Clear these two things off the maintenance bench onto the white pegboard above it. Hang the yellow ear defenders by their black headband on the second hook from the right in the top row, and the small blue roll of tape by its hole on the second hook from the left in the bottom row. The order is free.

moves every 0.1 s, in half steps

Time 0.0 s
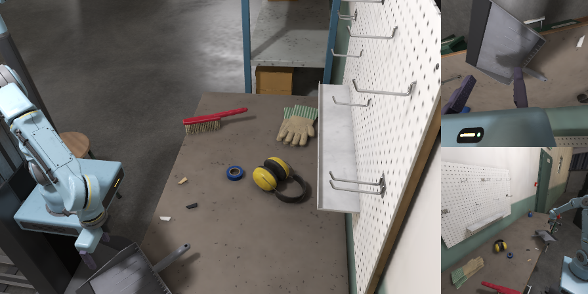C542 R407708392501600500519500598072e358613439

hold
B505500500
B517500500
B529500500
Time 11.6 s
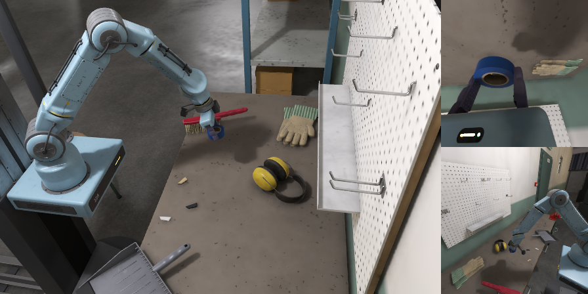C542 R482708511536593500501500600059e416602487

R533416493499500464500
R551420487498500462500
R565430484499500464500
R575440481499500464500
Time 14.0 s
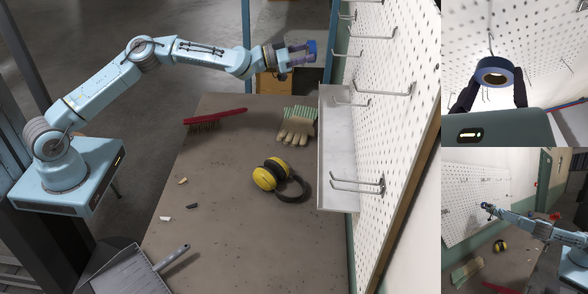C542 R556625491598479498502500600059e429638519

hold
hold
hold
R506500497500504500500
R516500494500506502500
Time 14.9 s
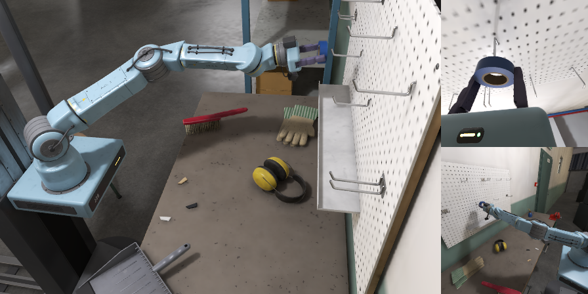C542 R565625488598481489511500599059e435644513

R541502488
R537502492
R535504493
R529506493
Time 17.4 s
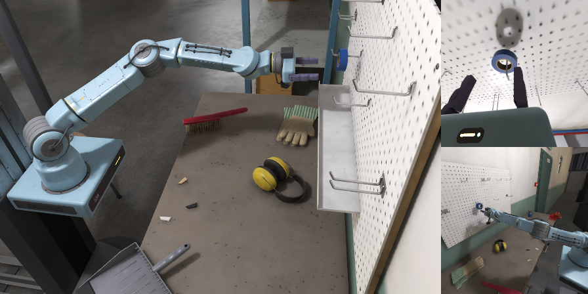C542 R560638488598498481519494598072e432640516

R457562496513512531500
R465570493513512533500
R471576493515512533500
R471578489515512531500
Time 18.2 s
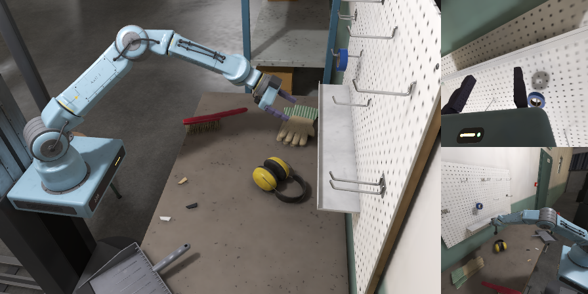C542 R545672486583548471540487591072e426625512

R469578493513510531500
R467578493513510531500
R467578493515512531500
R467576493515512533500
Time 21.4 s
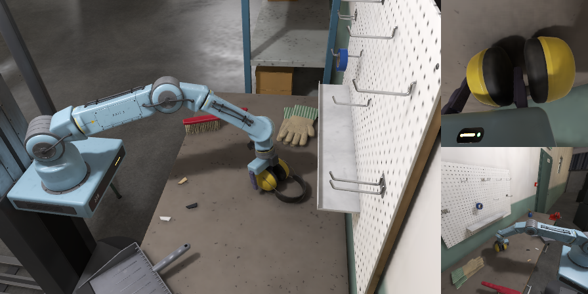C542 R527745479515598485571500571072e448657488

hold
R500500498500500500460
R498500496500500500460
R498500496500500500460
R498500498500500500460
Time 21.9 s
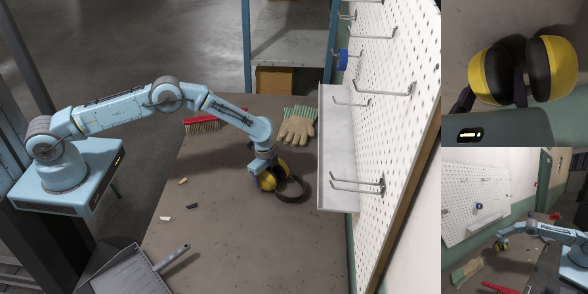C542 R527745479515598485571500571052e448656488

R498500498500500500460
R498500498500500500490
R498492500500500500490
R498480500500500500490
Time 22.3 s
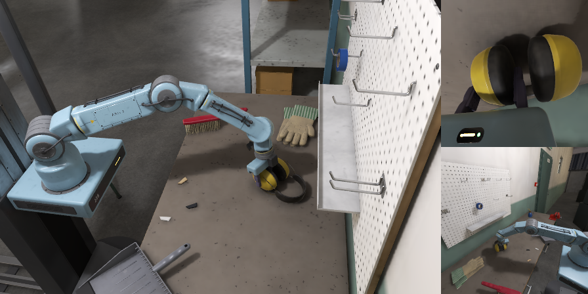C542 R526744478515598485571500571050e448655488

R494460499
R491442495498500498500
R489426485495498490500
R488416475492496485500
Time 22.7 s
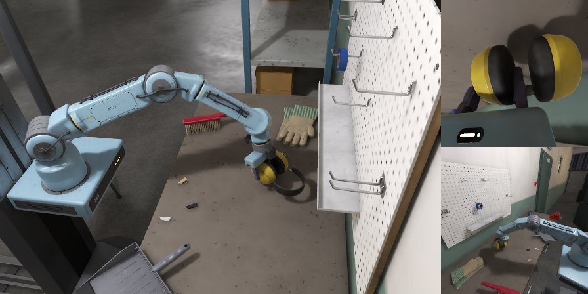C542 R525733477518597484570499571050e444644488

R488408463488492477500
R490406455485492471500
R489404451483492469500
R491406449483492469500
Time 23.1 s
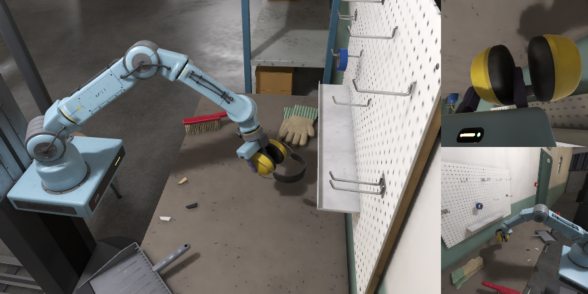C542 R522713467538589476565493576050e434625490

R495406448483490469500
R497404448483490467500
R501404448483492467500
R505404447483492469500
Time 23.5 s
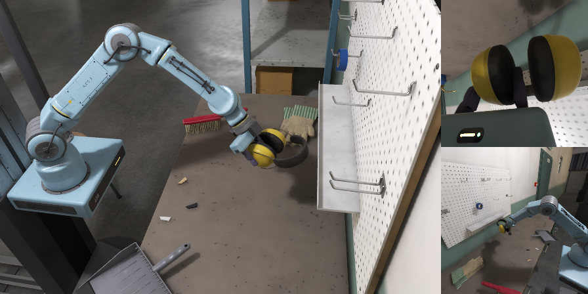C542 R521692456560574468557489581050e424612491

R507404445483492469500
R507406447485492467500
R509404449483490467500
R507404447483490467500
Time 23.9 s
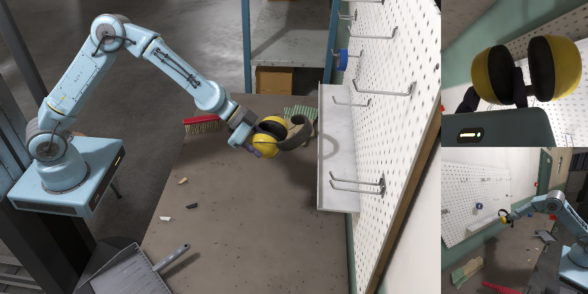C542 R523671444577553465548487587050e418605490

R507404447485492467500
R507404447485492467500
R509404449483492469500
R509404447483492467500
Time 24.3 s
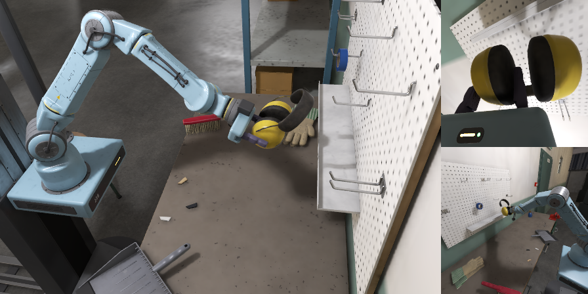C542 R524650432589528465539487591050e415600486

R515404448483490467500e503496472
R521408446483490467500
R525410447485490467500
R527412449485492469500
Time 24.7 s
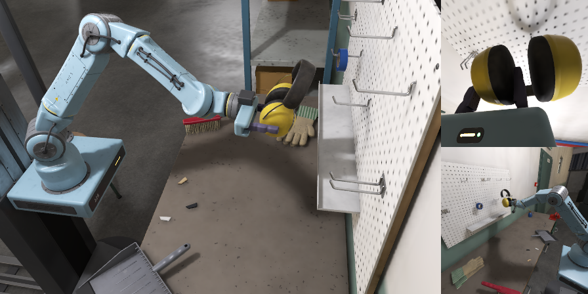C542 R529629420595501470530491595050e416600478

R527410449483492469500
R527410449485490467500
R523420452487492471500e530528455
R520432460488494475500e528530461
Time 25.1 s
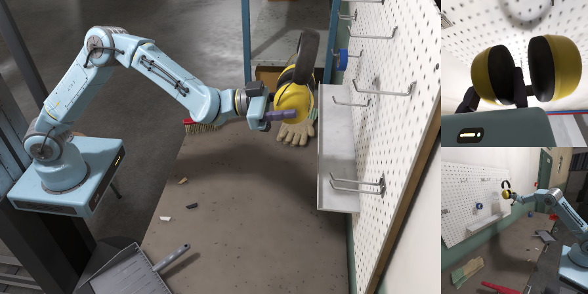C542 R534609409594476478522496597050e422605467

R514452477490494483500e519522470
R506468481495496488500
R501486492
hold
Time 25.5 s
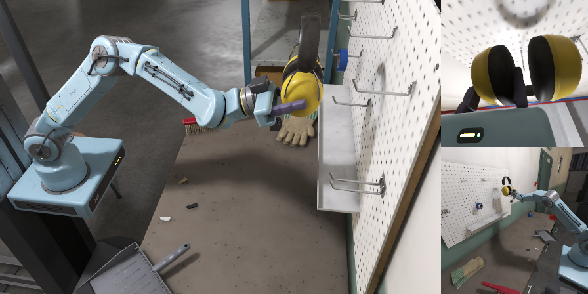C542 R536602405592466482519499598050e425608462

hold
hold
R506498497
R514498497500502498500
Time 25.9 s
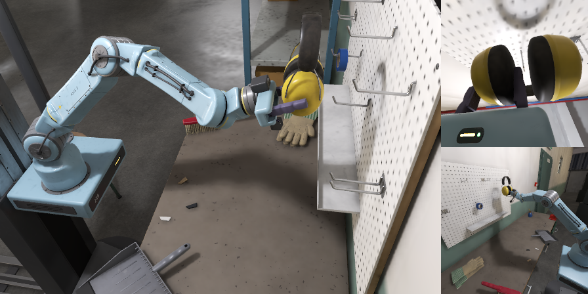C542 R537602405592466482519499598050e425609462

R526500496
R536500495
R542500494498500498500
R543500492
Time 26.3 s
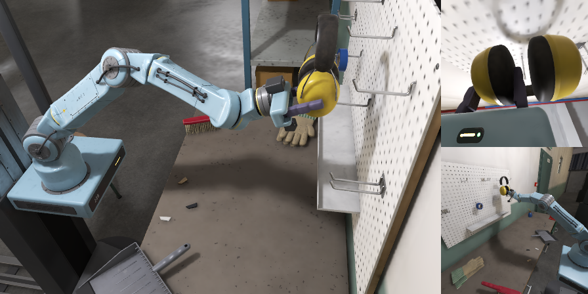C542 R545602403592465481520500598050e430616459

R541502492
R539500492
R538502494
R534502495500502500500
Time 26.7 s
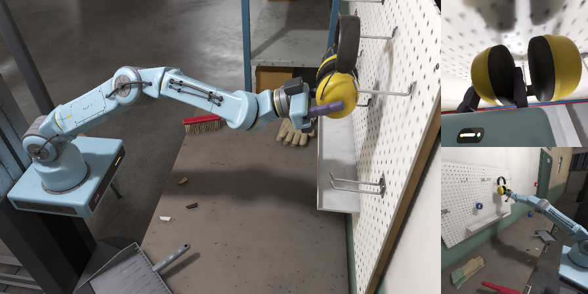C542 R554602402592465481520500598050e436626452

R530504495
R525508494
R520516496
R514520497
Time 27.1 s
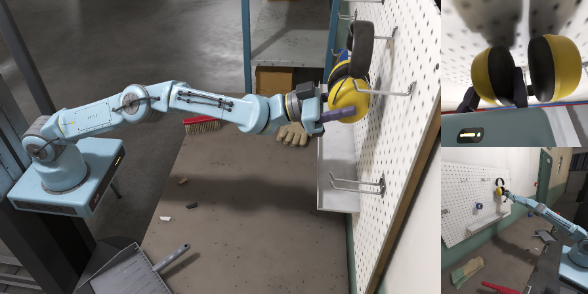C542 R560605400592465481521500598050e440636446

R510516499
R508514497
R504510498
R502506500
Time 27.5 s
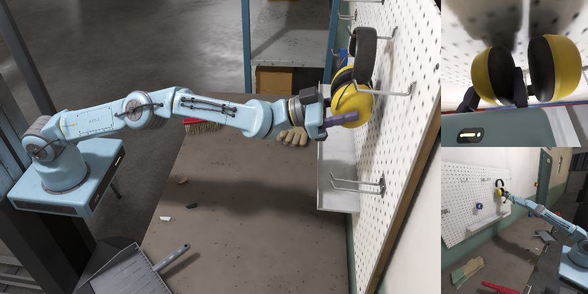C542 R561607400592465481521500598050e441640444

hold
R502504500
hold
hold
R500506500500500500522
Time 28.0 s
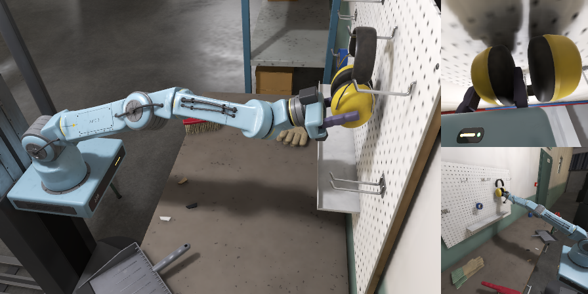C542 R561607400591465481521500598050e442640444

R500506502
R501500506
R499498506
R494502503
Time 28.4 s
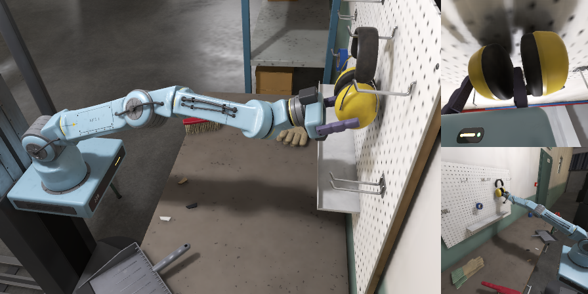C542 R561608401591464481521500598072e442639446

R488506503
R476508506
R465512509
R455514508e477444550
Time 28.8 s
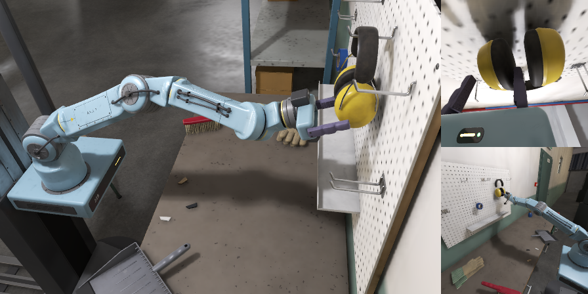C542 R556610402591464481521500598072e439630453

R449516509
R441514512
R431510513
R429506513
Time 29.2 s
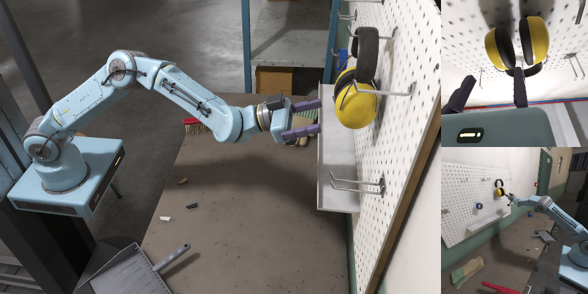C542 R543613405591464480521500598072e431617462

R437504514
R453500509
R470498505
R488500501
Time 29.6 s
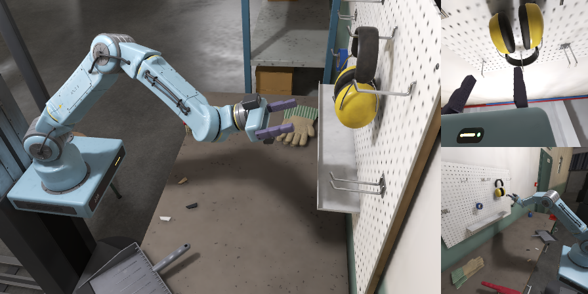C542 R532614407591465481521500598072e424608465

hold
hold
hold
hold
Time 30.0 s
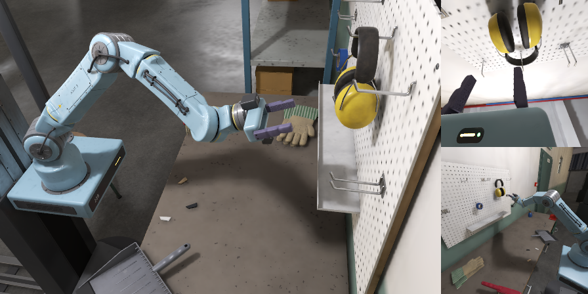C542 R531614407591465481521500598072e424608465

hold
hold
hold
hold
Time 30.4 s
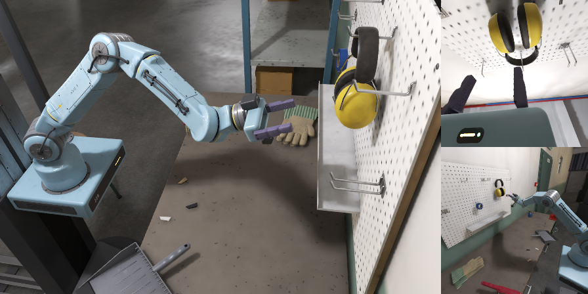C542 R531614407591465481521500598072e424608465

done
